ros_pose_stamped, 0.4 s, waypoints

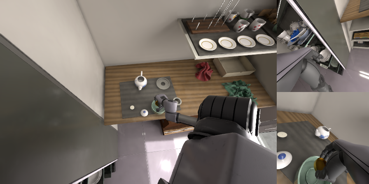R 223 -427 117, 1 0 -100, 74 -67 1, 39, tips 15 18 124, 23 71 125, 5 73 125, -12 43 56, -28 40 51. L 130 280 111, -9 0 -100, -100 0 9, 96, tips 15 12 123, 26 -105 124, 5 -106 125, -16 -106 122, -40 -102 103. Base. Head -60 63. Camera 192 -54 988, 23 -39 -89, -86 -51 0
right_pose: {position: {x: 0.2233, y: -0.4272, z: 0.1175}, orientation: {x: 0.913, y: 0.407, z: 0.004, w: 0.001}}
right_gripper: {position: 0.0389}
right_thumb: {thumb_x: 0.0152, thumb_y: 0.0180, thumb_z: 0.1243}
right_index: {index_x: 0.0227, index_y: 0.0714, index_z: 0.1253}
right_middle: {middle_x: 0.0050, middle_y: 0.0725, middle_z: 0.1252}
right_ring: {ring_x: -0.0118, ring_y: 0.0433, ring_z: 0.0555}
right_little: {little_x: -0.0277, little_y: 0.0401, little_z: 0.0506}
left_pose: {position: {x: 0.1298, y: 0.2804, z: 0.1106}, orientation: {x: 0.706, y: -0.707, z: -0.031, w: 0.032}}
left_gripper: {position: 0.0960}
left_thumb: {thumb_x: 0.0150, thumb_y: 0.0120, thumb_z: 0.1231}
left_index: {index_x: 0.0259, index_y: -0.1055, index_z: 0.1244}
left_middle: {middle_x: 0.0050, middle_y: -0.1062, middle_z: 0.1253}
left_ring: {ring_x: -0.0161, ring_y: -0.1063, ring_z: 0.1217}
left_little: {little_x: -0.0397, little_y: -0.1020, little_z: 0.1032}
base: {forward: 0.0000, left: 0.0000, turn_left: 0.000}
head: {pan: -1.040, tilt: 1.103}

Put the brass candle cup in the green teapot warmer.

right_pose: {position: {x: 0.2030, y: -0.4322, z: 0.1019}, orientation: {x: 0.918, y: 0.397, z: 0.000, w: -0.002}}
right_gripper: {position: 0.0241}
right_thumb: {thumb_x: 0.0162, thumb_y: 0.0291, thumb_z: 0.1223}
right_index: {index_x: 0.0227, index_y: 0.0659, index_z: 0.1243}
right_middle: {middle_x: 0.0050, middle_y: 0.0675, middle_z: 0.1232}
right_ring: {ring_x: -0.0116, ring_y: 0.0428, ring_z: 0.0558}
right_little: {little_x: -0.0275, little_y: 0.0399, little_z: 0.0509}
left_pose: {position: {x: 0.1299, y: 0.2805, z: 0.1106}, orientation: {x: 0.706, y: -0.707, z: -0.031, w: 0.031}}
base: {forward: -0.0002, left: -0.0001, turn_left: 0.000}
head: {pan: -1.037, tilt: 1.103}
